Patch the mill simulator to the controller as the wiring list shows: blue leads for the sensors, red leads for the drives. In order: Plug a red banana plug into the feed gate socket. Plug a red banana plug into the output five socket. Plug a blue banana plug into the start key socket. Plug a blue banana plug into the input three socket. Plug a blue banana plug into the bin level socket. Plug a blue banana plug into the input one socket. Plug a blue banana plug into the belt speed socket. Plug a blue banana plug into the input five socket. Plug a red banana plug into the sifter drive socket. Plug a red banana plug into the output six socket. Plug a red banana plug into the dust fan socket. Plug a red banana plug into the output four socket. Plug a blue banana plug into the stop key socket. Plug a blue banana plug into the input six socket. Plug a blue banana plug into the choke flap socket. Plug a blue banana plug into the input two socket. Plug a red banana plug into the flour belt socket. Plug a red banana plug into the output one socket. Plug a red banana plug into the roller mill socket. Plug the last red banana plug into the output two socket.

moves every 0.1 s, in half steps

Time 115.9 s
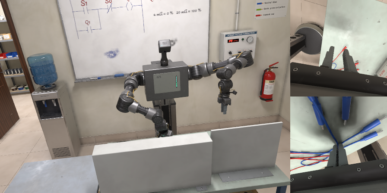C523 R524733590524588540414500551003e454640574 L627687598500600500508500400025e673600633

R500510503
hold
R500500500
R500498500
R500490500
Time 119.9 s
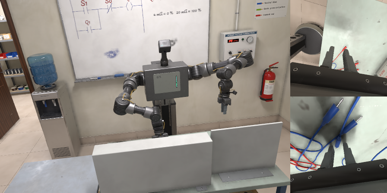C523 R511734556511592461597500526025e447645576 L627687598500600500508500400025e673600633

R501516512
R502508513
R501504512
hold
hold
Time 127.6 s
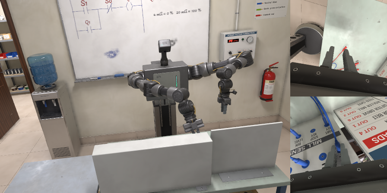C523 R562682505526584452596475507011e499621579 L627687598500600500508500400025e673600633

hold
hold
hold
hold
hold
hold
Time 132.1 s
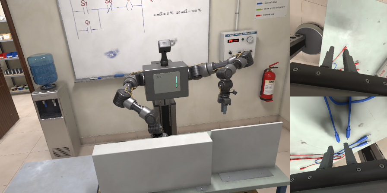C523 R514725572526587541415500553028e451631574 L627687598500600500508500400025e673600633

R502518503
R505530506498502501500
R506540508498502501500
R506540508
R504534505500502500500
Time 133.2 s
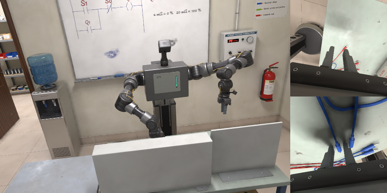C523 R515736573526588540417500555025e452638574 L627687598500600500508500400025e673600633

hold
hold
hold
hold
hold
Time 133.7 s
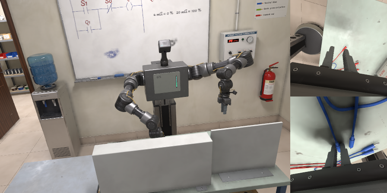C523 R515736573526588540417500555010e452638574 L627687598500600500508500400025e673600633

hold
hold
R498454497500508500500
R494408492500518500500
R489364481499526498500e435414513
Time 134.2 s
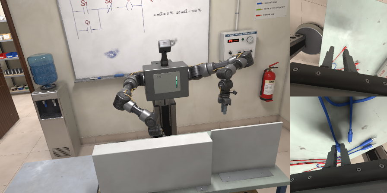C523 R515728572528588538420500560010e448634575 L628687598500600500508500400025e673600633

R481352477503530498500
R476344468503532498500
R472346466505534496500
R469346461505534496500
R467350458504532495500e448424538
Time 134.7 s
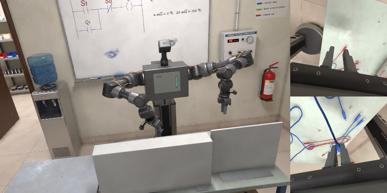C523 R509691565540586530439500579010e431614581 L627687598500600500508500400025e673600633

R465350456504532495500e458426538
R465348456504534495500e465426540
R464348454504534495500
R464350454504534495500
R464350454504536495500
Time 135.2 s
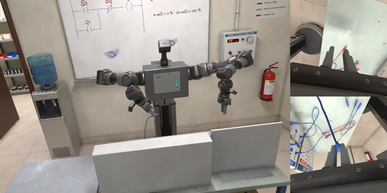C523 R500653554551584519464500593010e423596591 L627687598500600500508500400025e673600633

R467350455501536494500
R468348456501536494500e517418540
R472346458501536494500e530408545
R476344460501538494500e544400550
R484342465499540496500e559406546
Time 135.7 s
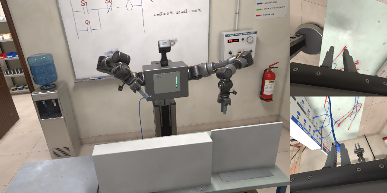C523 R492616543559581503495500600010e428576601 L627687598500600500508500400025e673600633

R498344470499542496500e575412542
R515344477498544497500e586418544
R551360492499546498500e587430541
R586382509500546500500e575444539
R619424527500548500500e547462530
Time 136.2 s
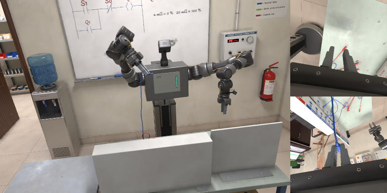C523 R499580539558579481532500595010e447557611 L627687598500600500508500400025e673600633

R632468535500550500500e525482517
R626528534499550498500e499508491
R601578523499548498500e488526469
R561624505500550500500e476542453
R519648489500552500500e477548448
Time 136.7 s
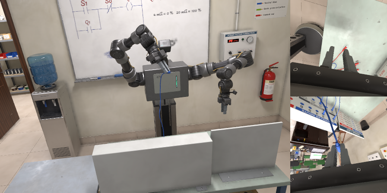C523 R526589546544579458568500573010e449559609 L628687598500600500508500400025e673600633

R488662477503552500500e483554446
R474660474504552502500e497552448
R468660474505552504500e511552447
R468658474505548504500e518554447
R471658474507538502500e518562447
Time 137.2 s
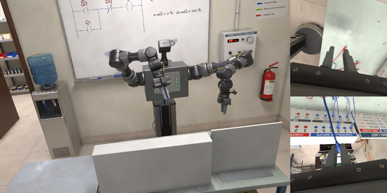C523 R521628540521581446593500537010e449572596 L627687598500600500508500400025e673600633

R474658474507528502500e517570445
R477658475507522502500e517578445
R481656474507520502500e520584446
R487658475507518500500
R492658471507518500500
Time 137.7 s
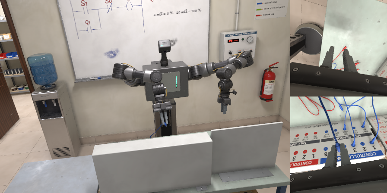C523 R516667533509585448598500517010e453591583 L627687598500600500508500400025e673600633

R495656466506516501500
R498652460504512502500
R499648448503508500500
R504634438502506499500
R504604428e527598486
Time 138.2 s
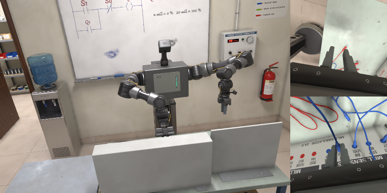C523 R515704522503587451600500507010e461618574 L627687598500600500508500400025e673600633

R505572429
R502536452
R502510479
hold
hold
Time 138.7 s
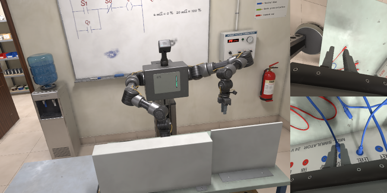C523 R516714512503587451600500507010e464628573 L627687598500600500508500400025e673600633

hold
hold
hold
R499498496500502500500
R499498491
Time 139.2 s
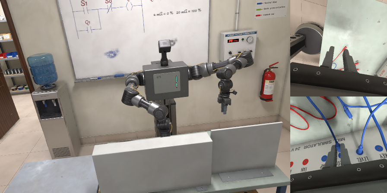C523 R516714512503587451600500507010e464628573 L627687598500600500508500400025e673600633

R502500489
R501500487
R502500489
R501498487
R502500489
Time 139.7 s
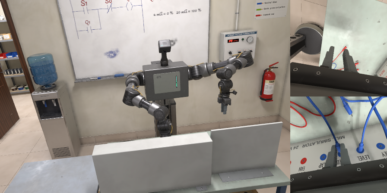C523 R516714509503587451600500506010e466629573 L627687598500600500508500400025e673600633

R501500487
R499500488
R501498487
R501498487
R499498486500500500500
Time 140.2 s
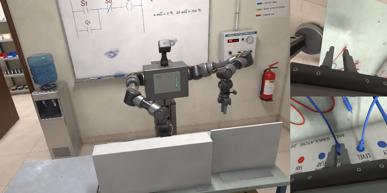C523 R517714506503587451600500506010e468630573 L627687598500600500508500400025e673600633

R500500483
R500500483
R500500483
R500500480
R501500474
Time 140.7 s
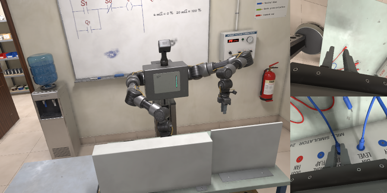C523 R517713505503588452600500507010e470630573 L627687599500600500508500400025e673600633

hold
hold
hold
hold
R500500493
R498500501
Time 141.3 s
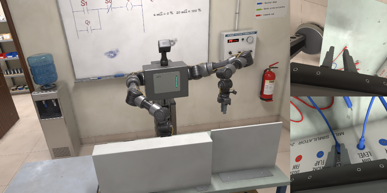C523 R517713504503588452600500507010e471631573 L627687598500600500508500400025e673600633

R500500503
hold
hold
hold
hold
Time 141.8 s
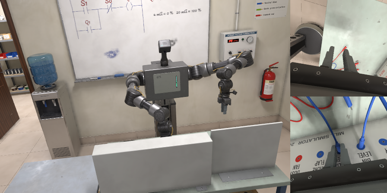C523 R517713504503587451600500506010e469630573 L627687598500600500508500400025e673600633

R500500503500500500514
hold
hold
hold
hold
hold
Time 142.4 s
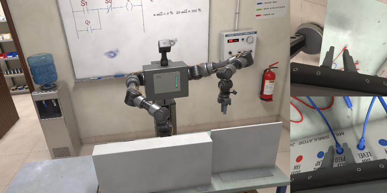C523 R517713505503587451600500506024e469630573 L627687598500600500508500400025e673600633

R499490508503498500504
R496470528e483466500
R490454554506496501500
R482452580506492501500
R485468602510488500500
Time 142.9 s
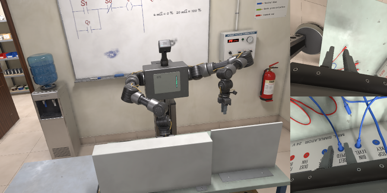C523 R515706514504588454600500510028e462623573 L628687598500600500508500400025e673600633

R494494621513488501500
R505520632520486503500e475492503
R509536635526486506500e493502500
R507552621529486506500e503518498
R503574602530488508500e509540496
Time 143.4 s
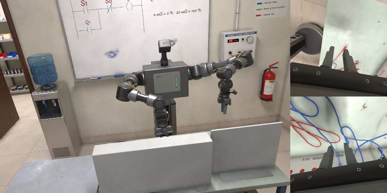C523 R516710544506595469598500521028e456622574 L628687598500600500508500400025e673600633

R497586577528490507500e509552496
R496578552521494505500e512552496
R500554530511496502500e506536498
R502526516506498501500
R501506504
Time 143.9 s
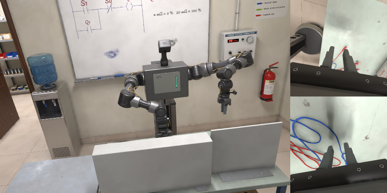C523 R515726556504598483597500526028e458632573 L627687598500600500508500400025e673600633

hold
hold
hold
hold
R502508499500500500493
R500518497
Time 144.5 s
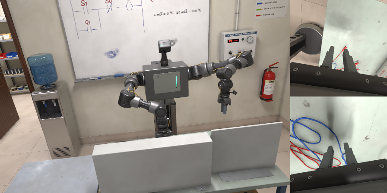C523 R515726556504599483597500526028e458632573 L627687598500600500508500400025e673600633

R500532493500500500493
R500540490
R499540491
R501532494
R499520498
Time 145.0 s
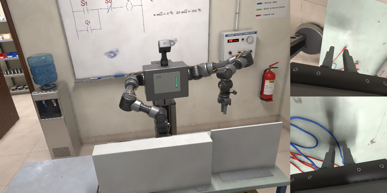C523 R515735554504599484597500526021e459638573 L627687598500600500508500400025e673600633

R500512500
hold
R500502500
hold
R500500500500498500493
hold
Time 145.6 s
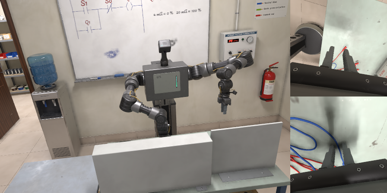C523 R515737554504599483596500526021e459640573 L627687598500600500508500400025e673600633

R500500500500500500500
hold
hold
R500500500500500500494
hold
